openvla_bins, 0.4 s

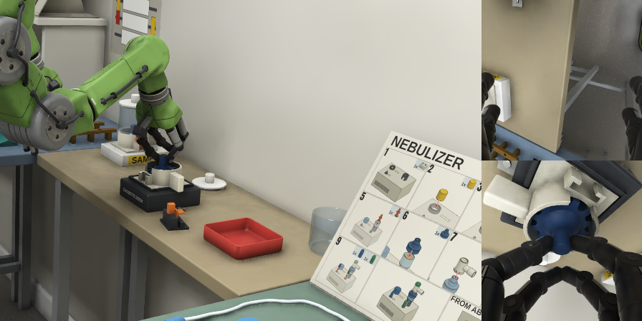R -159 -19 1729, 10 73 67, -92 -18 34, 11, tips 18 -13 146, 18 14 146, -18 5 146, -18 -5 146. L -399 -65 1759, 27 83 48, -72 51 -47, 126, tips 18 74 147, 18 -74 147, -18 -74 147, -18 74 147. Base. Camera 579, 9 -96 -28

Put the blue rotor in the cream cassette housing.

127 134 129 128 128 128 0 128 128 128 128 128 128 128 128 128 128 128 128 128 128 128 128 128 128 255 128 128 128 128 128 128 128 128 128 128 128 128 128 128 128
